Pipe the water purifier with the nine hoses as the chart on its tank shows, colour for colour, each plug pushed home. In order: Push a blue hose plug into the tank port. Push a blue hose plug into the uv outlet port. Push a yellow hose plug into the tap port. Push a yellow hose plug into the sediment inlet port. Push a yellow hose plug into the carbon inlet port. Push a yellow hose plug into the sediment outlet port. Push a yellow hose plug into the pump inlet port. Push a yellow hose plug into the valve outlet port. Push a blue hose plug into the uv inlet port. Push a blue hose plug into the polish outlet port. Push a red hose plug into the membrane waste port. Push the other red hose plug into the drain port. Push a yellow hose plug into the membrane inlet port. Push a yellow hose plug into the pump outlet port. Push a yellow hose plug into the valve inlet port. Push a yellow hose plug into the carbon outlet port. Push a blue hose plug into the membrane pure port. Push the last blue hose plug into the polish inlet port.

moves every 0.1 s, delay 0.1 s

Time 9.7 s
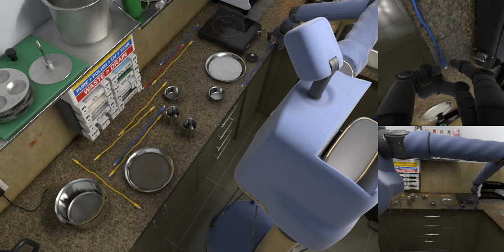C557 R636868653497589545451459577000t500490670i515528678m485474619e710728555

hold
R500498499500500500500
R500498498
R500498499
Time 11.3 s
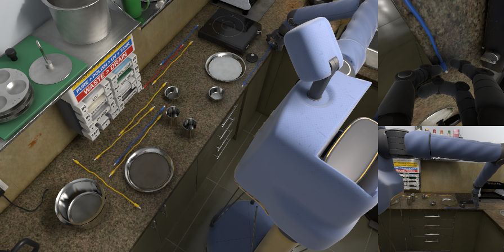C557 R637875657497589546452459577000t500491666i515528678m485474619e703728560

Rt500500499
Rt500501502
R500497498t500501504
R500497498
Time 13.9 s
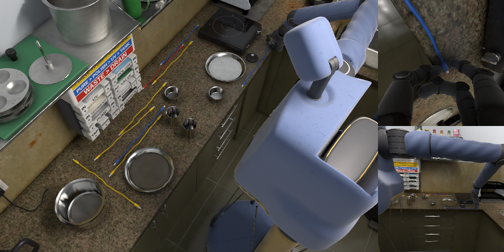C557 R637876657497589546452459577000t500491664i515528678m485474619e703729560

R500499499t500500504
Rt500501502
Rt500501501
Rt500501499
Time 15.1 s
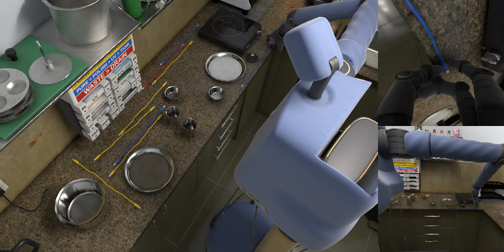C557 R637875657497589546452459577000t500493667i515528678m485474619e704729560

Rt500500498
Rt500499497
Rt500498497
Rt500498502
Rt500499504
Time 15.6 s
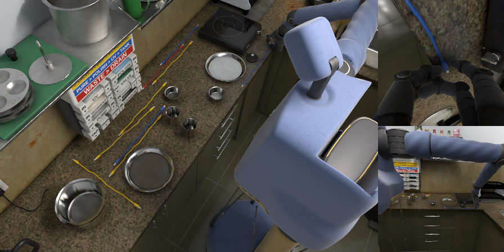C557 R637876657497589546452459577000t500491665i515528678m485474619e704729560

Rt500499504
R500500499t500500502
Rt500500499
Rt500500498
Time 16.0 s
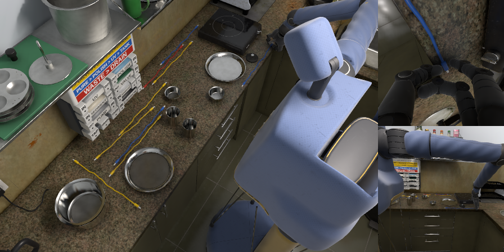C557 R637875657497589546452459577000t500493667i515528678m485474619e704729560

R500500500t500499497
Rt500498497
Rt500499501i500501500
Rt500499504i500502500
R501498498i500503500
Rt500499503
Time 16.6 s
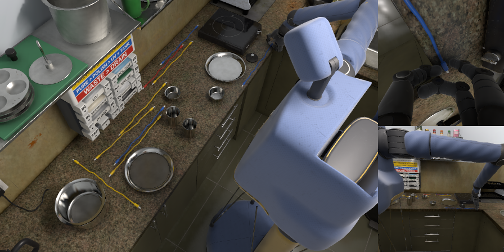C557 R637876657497589546452459577000t500492666i515529678m485474619e704729560

Rt500499502i500501500
Rt500499500i500499500
Rt500499498
Rt500499497i500496500
Rt500498497i500484498
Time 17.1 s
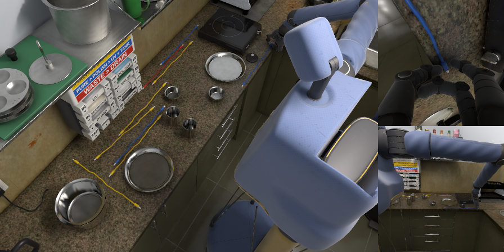C557 R637876657497589546452459577000t500492665i515529678m485474619e703729560

Rt500499500i500484498
Rt500499503i500483497
R501500498t500500505i500482496
Rt500500504i500481495
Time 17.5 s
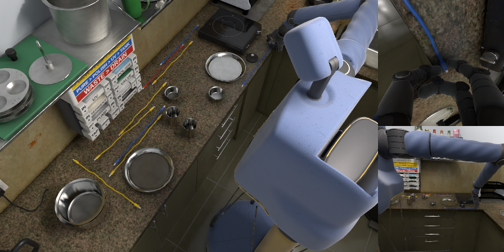C557 R637875658497589546452458577000t500491666i515520678m485474619e704729560

Rt500500502i500481493
Ri500481493
Rt500501498
Rt500502496
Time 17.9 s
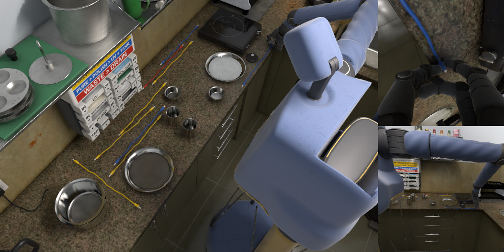C557 R637875658496588546453458577000t500490669i515514677m485474619e704729560

Rt500501497
Rt500502496
Rt500504495
Rt500507495
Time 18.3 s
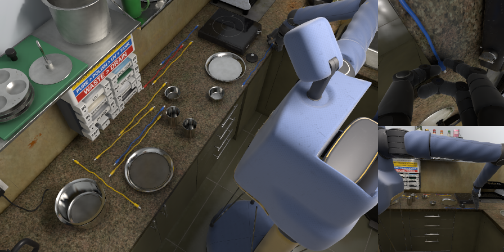C557 R637875658496588547453458577000t500489666i515514677m485474619e704729560

Rt500510494i500481493
Rt500513493
Rt500515492
Rt500516492i500480492
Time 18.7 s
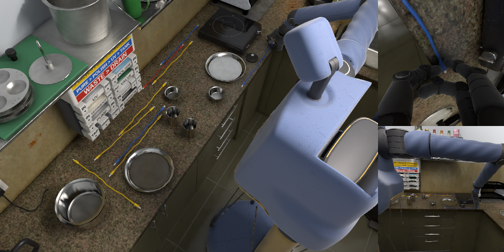C557 R637875658496589546452458577000t500491665i515515677m485474619e704729559

Rt500517492
hold
hold
Rt500513491
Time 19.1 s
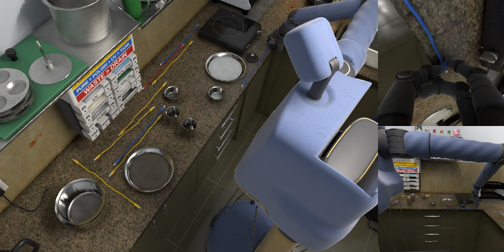C557 R637875657496589546452458577000t500493667i515517678m485474619e704729559

Rt500510493
Rt500508494
hold
hold
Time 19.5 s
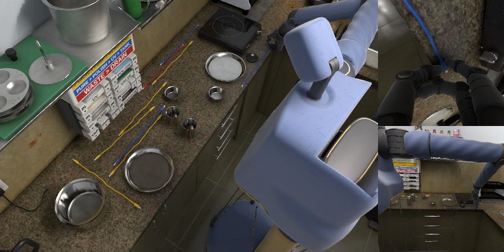C557 R637875657496589546452458577000t500493667i515516677m485474619e704729559

hold
Rt500495504i500499499
Rt500495503i500513500
Rt500495501i500512499
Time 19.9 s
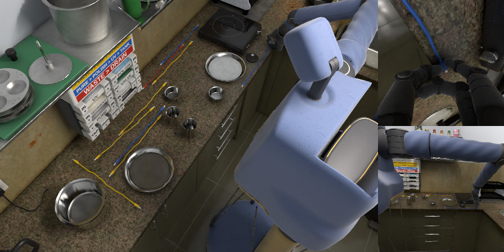C557 R637875658496589546452458577000t500491669i515516677m485474619e704729560

Rt500496498i500514499
Rt500496498i500506501
Rt500497497i500500502
Rt500500497
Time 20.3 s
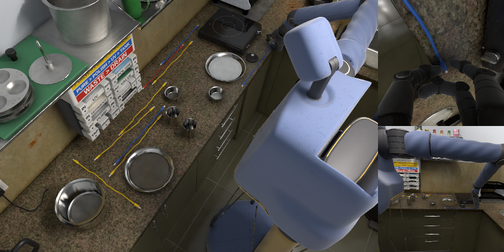C557 R637876658497589546452459577000t500490665i515530677m485474619e703729560

Rt500503498i500497501
Rt500503502i500497500
Rt500501505i500495499
Rt500499506i500493499
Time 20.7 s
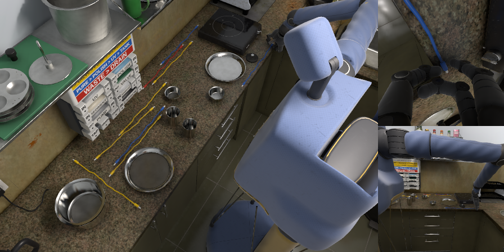C557 R637876657497589546452459577000t500492664i515528678m485474619e704729560

Rt500498504i500493498
Ri500494498
R500499499t500498501i500498499e497503501
Rt500498499i500503501e498504501
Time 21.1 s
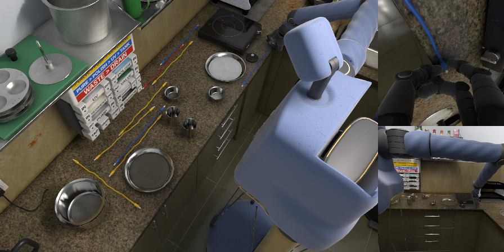C557 R637875657497589546452459577000t500492668i515521676m485474619e704729560

Rt500497497i500505501
Rt500496498i500508502
Rt500499498i500511503
Rt500501502i500510503
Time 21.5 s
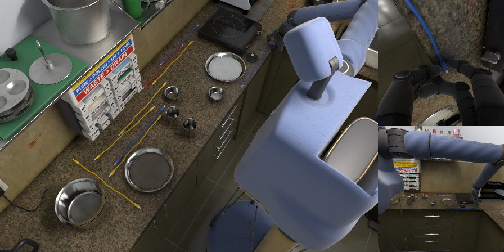C557 R637876657497589546452459577000t500489665i515527678m485474619e704730559

Rt500504502i500501501
Rt500504503i500495499
Rt500504502i500494498
Rt500501502
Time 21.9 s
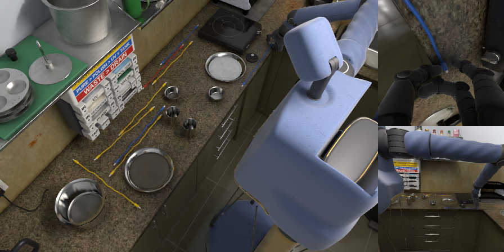C557 R637875657497589546452459577000t500493667i515529679m485474619e704730559

Rt500498500i500498499
Rt500495498
Rt500490499
Rt500489499
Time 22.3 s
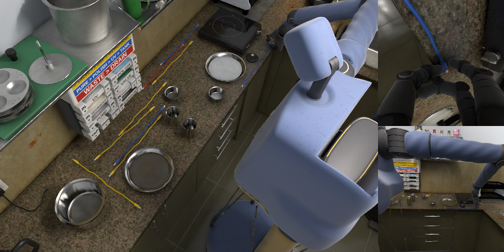C557 R637875657497589546452459577000t500492666i515527678m485474619e704730559

Rt500493498
Rt500499498
R500499499t500506499
Rt500512499
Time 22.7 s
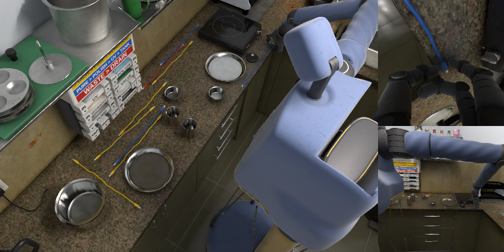C557 R637875657497589546452459577000t500486663i515527678m485474619e704730559

hold
Ri500500501
hold
R500499499
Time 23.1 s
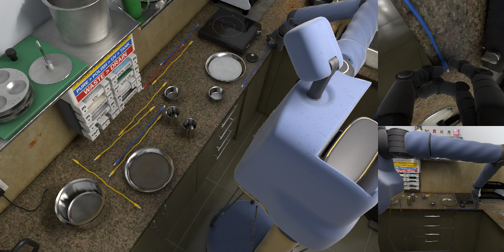C557 R637875657497589546452459577000t500497663i515526678m485474619e704730559

hold
R500499499
hold
Ri500497500
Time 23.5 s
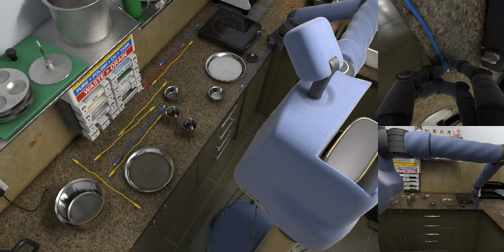C557 R637875658497589546452459577000t500497662i515526678m485474619e704730559

Ri500483497
hold
hold
R501501497500500499500
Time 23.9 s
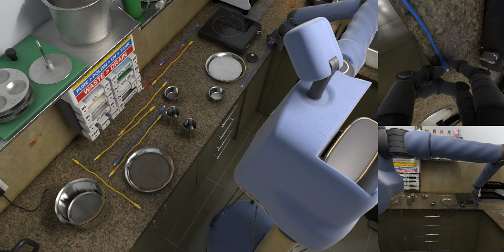C557 R637875658497589546452458577000t500497662i515521678m485474619e704730559

Ri500489497
Ri500490497
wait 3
Ri500481495
Ri500481494
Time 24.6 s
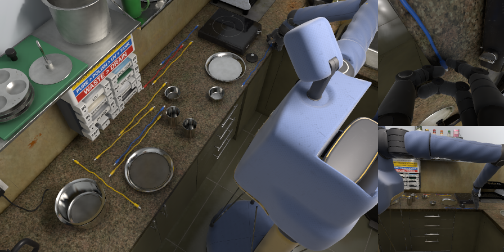C557 R637875658497588547452458577000t500497662i515520678m485474619e704730559

hold
Ri500486495
Rt500499501i500488496
Ri500489497
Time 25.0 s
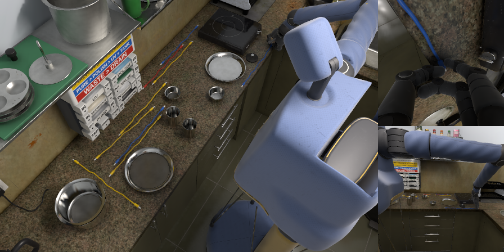C557 R636874658497588547453457577000t500497662i515515678m485474619e704730559

hold
Ri500490497
hold
Rt500498501i500491497
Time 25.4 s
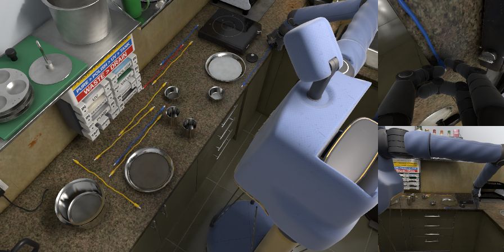C557 R636874658497588547453457577000t500497662i515515678m485474619e704730559

hold
hold
Rt500489506i500505499
Rt500482508i500511499
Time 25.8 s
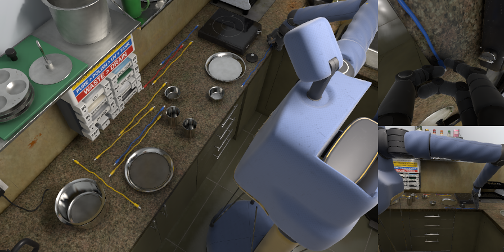C557 R637875658497588547452457577000t500496662i515516678m485474619e704730559

Rt500476509i500510498
Rt500475510i500512500
Rt500489505i500505501
Rt500496504i500501502
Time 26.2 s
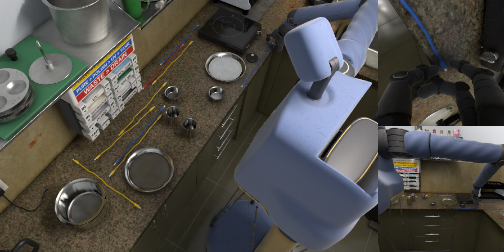C557 R637875658497589546452458577000t500484667i515529677m485474619e704730560

Rt500502501i500498501
Rt500507499
Rt500509497i500498500
Rt500509496
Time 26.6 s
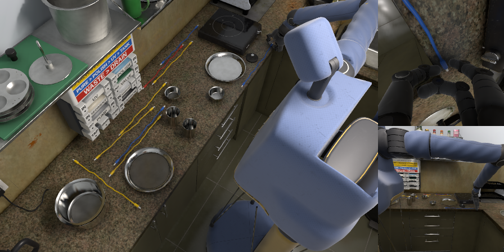C557 R637876658498589546452459577000t500492665i515527678m485474619e704730560

Rt500504499
Rt500496504i500499501
Rt500492506
R500498498t500493505i500499501
